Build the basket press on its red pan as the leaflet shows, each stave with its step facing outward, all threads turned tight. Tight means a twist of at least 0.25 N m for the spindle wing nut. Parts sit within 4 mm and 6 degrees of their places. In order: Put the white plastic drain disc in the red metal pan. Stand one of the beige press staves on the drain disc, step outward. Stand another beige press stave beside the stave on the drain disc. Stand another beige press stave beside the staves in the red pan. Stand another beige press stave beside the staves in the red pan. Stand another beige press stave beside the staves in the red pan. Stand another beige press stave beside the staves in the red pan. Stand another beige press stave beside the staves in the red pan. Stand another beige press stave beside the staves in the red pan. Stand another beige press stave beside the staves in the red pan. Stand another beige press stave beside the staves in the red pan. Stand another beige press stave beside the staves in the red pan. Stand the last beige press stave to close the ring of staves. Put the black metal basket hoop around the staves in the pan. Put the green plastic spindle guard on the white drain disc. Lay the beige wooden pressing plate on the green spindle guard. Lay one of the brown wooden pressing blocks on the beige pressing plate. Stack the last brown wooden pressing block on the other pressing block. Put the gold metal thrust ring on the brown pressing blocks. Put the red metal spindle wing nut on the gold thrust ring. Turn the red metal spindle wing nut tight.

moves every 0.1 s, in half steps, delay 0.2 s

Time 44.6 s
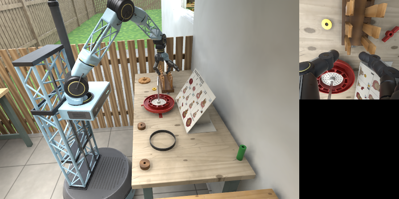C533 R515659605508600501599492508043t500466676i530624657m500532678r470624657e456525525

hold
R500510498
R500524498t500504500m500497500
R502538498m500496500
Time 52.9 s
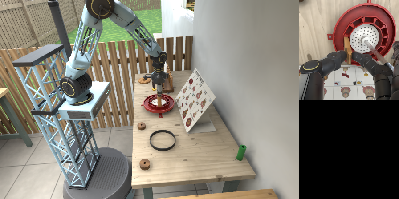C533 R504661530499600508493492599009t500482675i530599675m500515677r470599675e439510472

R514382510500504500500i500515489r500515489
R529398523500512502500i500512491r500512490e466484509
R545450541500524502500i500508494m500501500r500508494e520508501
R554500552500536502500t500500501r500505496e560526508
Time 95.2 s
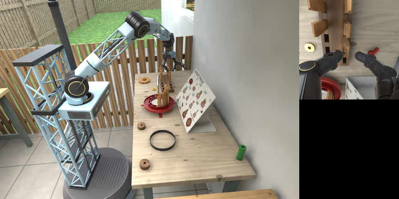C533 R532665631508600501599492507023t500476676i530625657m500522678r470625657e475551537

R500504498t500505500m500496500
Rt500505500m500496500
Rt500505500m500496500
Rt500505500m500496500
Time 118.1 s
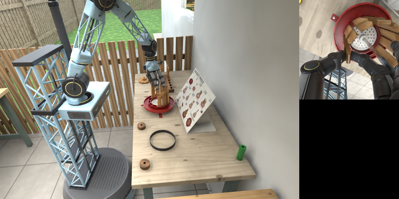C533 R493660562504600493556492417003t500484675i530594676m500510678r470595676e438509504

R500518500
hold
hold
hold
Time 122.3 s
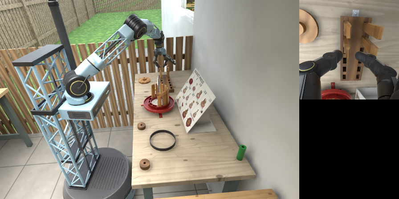C533 R513665655508600501599492507024t500475676i530625657m500522678r470625657e470556552

Rt500505500m500496500
R500502498t500505500m500495500
Rt500505500
Rt500505500m500495500
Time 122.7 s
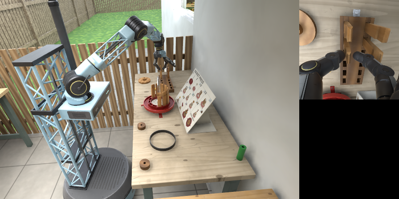C533 R513669655508600501599492507014t500481676i530625657m500517678r470625657e471558553

Rt500505500m500495500
Rt500505500m500495500
Rt500502499m500496498r500499501
Rt500507496i500495504m500488494r500495504
Rt500512494i500493506m500480490r500493506
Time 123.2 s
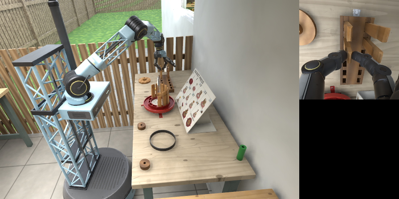C533 R513669654508600501599492507006t500485676i530625657m500514679r470625657e471558553

Rt500513494i500493506m500479490r500493506
Rt500513494i500492506r500492506
Ri500492506r500492506
R500496500i500492506r500492506
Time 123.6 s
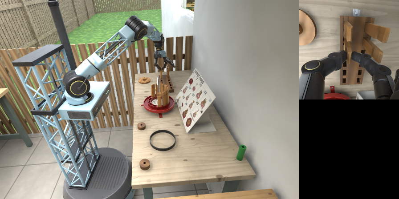C533 R513669654508600501599492507003t500486675i530618663m500512677r470618663e471558553

R500476500i500492505r500492505
R498452496i500492505r500492505e494480486
R493428474500502500500i500492505r500493504e491458466
R488418448500504500500i500492504r500493504e484436448
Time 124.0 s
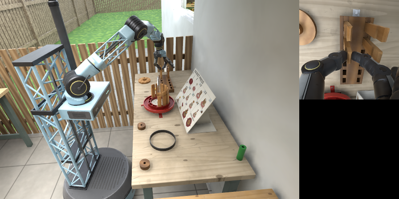C533 R513668655508600501599492507003t500486675i530610669m500512677r470610669e471557552

R480422423500508500500e478420431
R475438401500514500500i500496502r500495503e472414419
R473448389498518502500i500495502r500496502e465416415
R471452387498518502500e459420415
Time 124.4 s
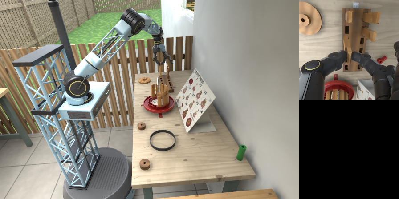C533 R510652645509600501600491504003t500486675i530600674m500512677r470601674e467544542

R471456387498518502500e453424417
R472458385498518502500e446428420
R473458385498518502500e438432422
R471458385498518502500e432436426
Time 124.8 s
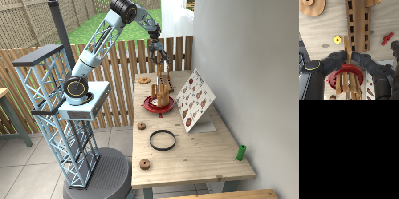C533 R504642621509600500599491491003t500486675i530595676m500512677r470597676e458526523

R471458385498518502500e424440430
R471460385498518502500r500499500e416444435
R471462385500518502500
R471462385498518502500
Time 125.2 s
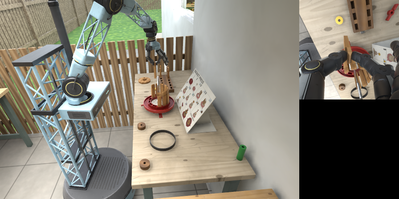C533 R498633596509600499597491478003t500486675i530595676m500512677r470597676e443511507

R470466385498518502500r500498500
R473474389498518502500
R477488405498514502500
R482500429498510502500
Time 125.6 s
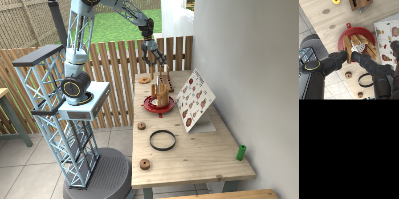C533 R491625572509600498593491465003t500486675i530595676m500512677r470596676e420501496

R491510456498508502500
R495512478
R498510492
hold
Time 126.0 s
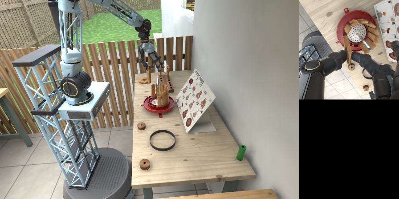C533 R487625555508600497590492457003t500486675i530595676m500512677r470594676e406497494

hold
hold
R500518500500502498500
R496542502
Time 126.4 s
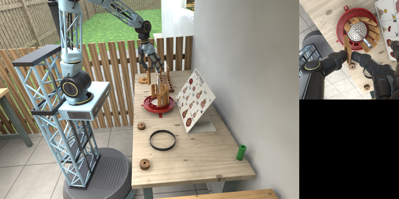C533 R487626555507600496590492457003t500486675i530595676m500512677r470594676e407497494

R496570500498500498500
R498588500e572520496
R500598500
R500596500
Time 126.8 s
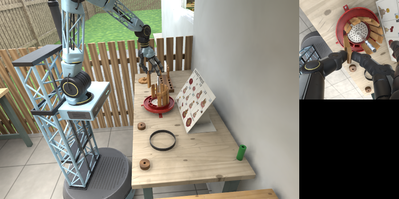C533 R487635555508600496589491456003t500486675i530595676m500512677r470594676e413498494

R498578500
R498558500
R498540498
R500532500
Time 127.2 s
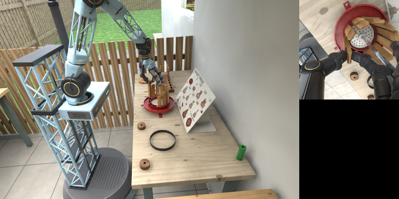C533 R487655555508600495589491456003t500486675i530595676m500512677r470594676e429504495

R500530500
R500528500
R500516498
hold
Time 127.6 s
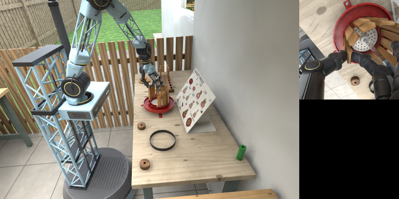C533 R487663555508600495589490456003t500486675i530595676m500512677r470594676e435507498

R498502500
hold
Rt500509496m500485493
Rt500503499m500495498
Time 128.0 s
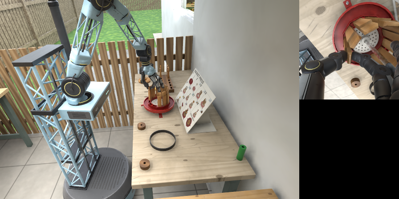C533 R487665555509600495589490456003t500486675i530595676m500512677r470594676e437507498

R500504500t500499500m500500501
Rm500501500
Rt500499500
R500498500t500499500m500500499
R500492500t500496500i500504498m500502499r500504498
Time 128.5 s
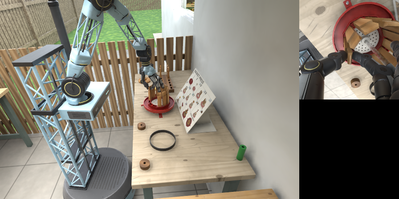C533 R487665555509600495589490456007t500485675i530595676m500515678r470594676e437508499

R500472500t500492500i500512494m500507500r500512494
R500446500t500488500i500520489m500511500r500516491e463480479
R500412498i500520488r500521488
R502390502i500516489r500515491
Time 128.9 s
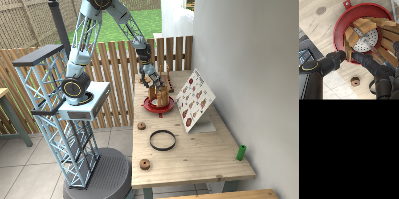C533 R487661555509600495589490456015t500480675i530602673m500518677r470601673e435507498

R509388518i500511491r500511492
R517404539500498502500t500498501r500507494
R534446575500492502500r500506495
R547488605500488502500i500505496e591534521
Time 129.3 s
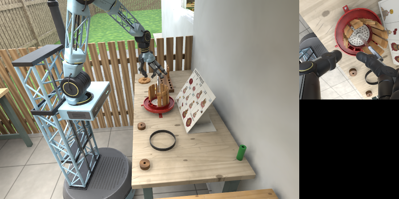C533 R488639558510599496589490456031t500472675i530621660m500526678r470619662e419500494

R554514618500484502500r500502498e617550533
R554520620500482500500i500504496e611556545
R550520619500482500500i500501499e602560555
R550524621502482500500e592562563
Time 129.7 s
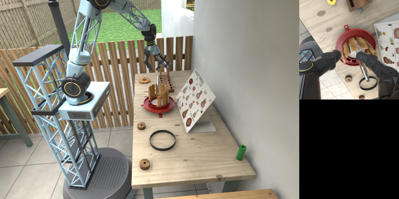C533 R498636579508600496593491465032t500471676i530624657m500526678r470624658e433506499

R552528618502480500500e582566568
R550526619502480498500e574570572
R550526619502482498500e566576576
R552528618502482498500e558580580
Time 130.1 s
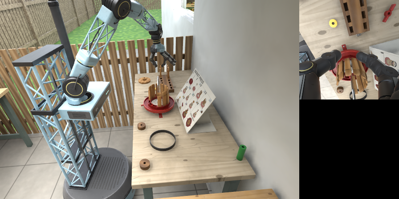C533 R508641605508600497597492479032t500471676i530625657m500526678r470624657e454520512

R552530616502482498500e553584584
R550530617502482498500e545588589
R550534617502482498500e537594593
R547540613502482498500e527598593
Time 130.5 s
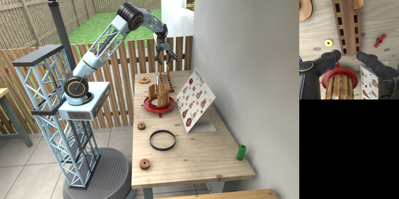C533 R519646630507600499599492492032t500471676i530625657m500526678r470625657e467537529

R539542591502484498500e516588582
R528540567502488498500e510572562
R517532539502492496500
R509524518
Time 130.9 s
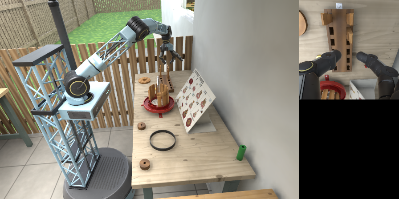C533 R529655653507600500600493505032t500471676i530625657m500526678r470625657e474562552

R502512506502498498500
R502504500
hold
hold
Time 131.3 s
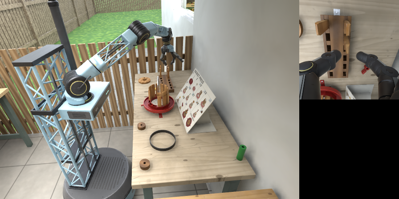C533 R530659656508600500599492507032t500471676i530625657m500526678r470625657e475565554

R500510500t500503500m500499501
R500522500t500506500m500496501
R500538500
R498544498t500506500m500494500
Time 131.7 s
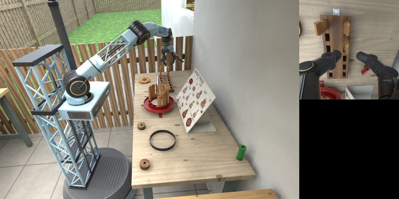C533 R530661656508600501599492507029t500473676i530625657m500525678r470625657e475566555

R498536498t500506500m500494500
R500522498t500506500m500494500
R500510498t500506500m500494500
Rt500506500m500494500
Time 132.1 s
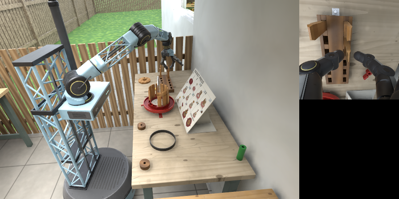C533 R530668656508600501599492507018t500479676i530625657m500519679r470625657e476568555

R500500500t500506500m500494500
Rt500506500m500494500
Rt500503499m500495498
Rt500507496i500496504m500487494r500496504
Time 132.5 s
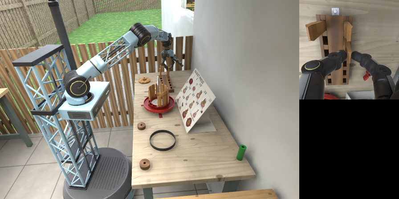C533 R530669656508600501599492507006t500484676i530625657m500514679r470625657e476569555

Rt500512494i500493506m500479490r500493506
Rt500514493i500493506m500477489r500493506
Rt500514494i500492506r500492506
Ri500492506r500492506
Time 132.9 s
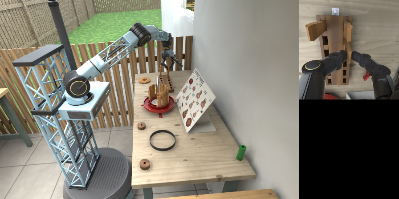C533 R530669656508600501599492507004t500486676i530620661m500512678r470620661e476569555

Ri500492506r500492506
Ri500492505r500492505
R500494498i500492505r500492505
R500474498i500492505r500492505
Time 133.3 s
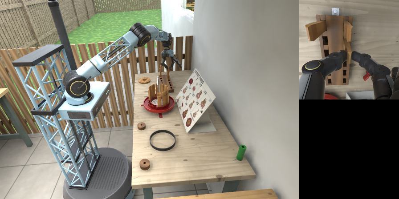C533 R530669656508600501599492507003t500486676i530610668m500512678r470610668e476569555

R500450496i500492505r500492505e496480490
R494420484r500492504e493460476
R487402466
R472406437
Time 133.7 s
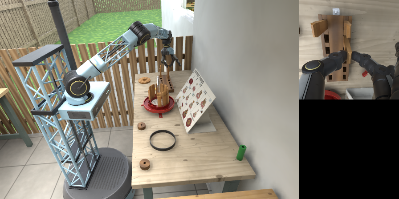C533 R530662655508600501599492507003t500486676i530602673m500512678r470602673e475566554

R463426409r500496501
R459442393e477404401
R455452389e473412399
R453460387e465418403
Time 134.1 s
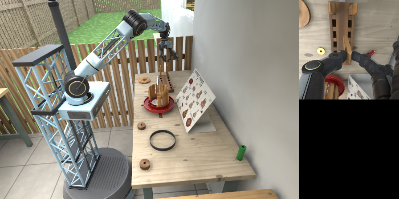C533 R524644640509600501599491507003t500486676i530600675m500512678r470596676e471548541

R453464385e457422405
R452468383
R452470383
R452470383
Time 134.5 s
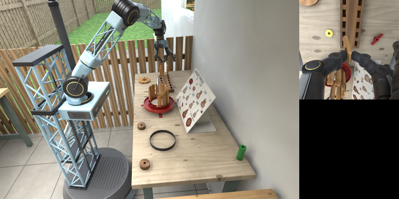C533 R514636616509600501599491507003t500486676i530600675m500512678r470594676e463529519

R453470385e428440420
R455472389e426446426
R459474395e420450438
R461476403e418456450
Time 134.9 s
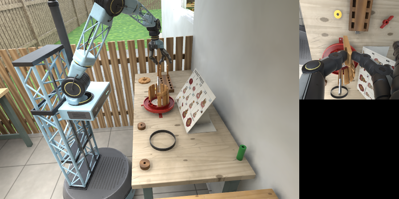C533 R504630591509600501599491507003t500486676i530600675m500512678r470594676e448514501

R463480409
R465482413
R468484419
R468488421
